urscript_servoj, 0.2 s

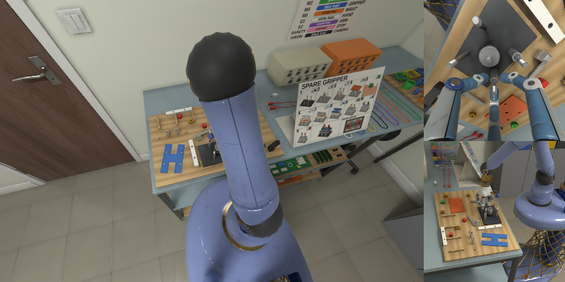R joints -30 24 -40 127 26 36 -38, 416 -31 82, 1 -1 -100, 99 17 1, 25, tips 0 -20 146, 18 10 146, -18 10 146. Torso joints 517. Base. Head -15 57. Camera 8 133 728, 52 -14 -84, -27 -96 0
servoj([-0.5303, 0.4227, -0.6995, 2.2202, 0.4543, 0.6280, -0.6645])
rq_move(210)
set_thumb([0.000, -0.020, 0.146])
set_index([0.018, 0.010, 0.146])
set_middle([-0.018, 0.010, 0.146])
set_torso([0.517])
set_base([0.000, 0.000, 0.0000])
set_head([-0.2693, 0.9987])

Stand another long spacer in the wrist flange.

servoj([-0.5899, 0.3547, -0.7599, 2.1979, 0.3659, 0.7054, -0.5860])
set_index([0.018, 0.010, 0.147])
